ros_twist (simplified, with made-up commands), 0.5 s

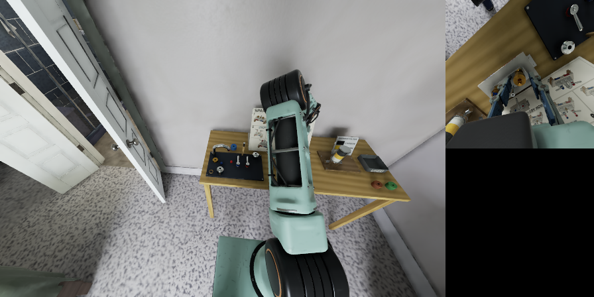R 581 -161 104, 1 1 -100, 35 94 1, 48. Base. Camera -2 143 739, 66 7 -75, 10 -99 0

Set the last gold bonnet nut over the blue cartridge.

twist: {linear: {x: -0.021, y: 0.085, z: 0.080}, angular: {x: -0.02, y: -0.01, z: 0.86}}
gripper: {position: 0.048}
cmd_vel: {linear: {x: 0.000, y: 0.000}, angular: {z: 0.000}}
